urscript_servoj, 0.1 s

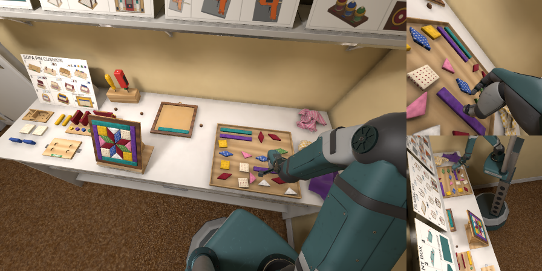R joints -29 35 137 -29 -12, 431 214 72, 8 -10 -99, 78 62 0, 17, tips 15 24 125, 15 69 126, 6 43 74. Torso joints 684. Base. Head 46 58. Camera -12 223 821, 37 38 -85, 72 -69 0
servoj([-0.5043, 0.6059, 2.3843, -0.5062, -0.2100])
rq_move(210)
set_thumb([0.015, 0.024, 0.125])
set_index([0.015, 0.069, 0.126])
set_middle([0.006, 0.043, 0.074])
set_torso([0.684])
set_base([0.000, 0.000, 0.0000])
set_head([0.8035, 1.0114])

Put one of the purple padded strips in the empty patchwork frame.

servoj([-0.4448, 0.6516, 2.3820, -0.5545, -0.2712])
set_index([0.015, 0.068, 0.126])
set_base([0.000, 0.000, 0.0002])
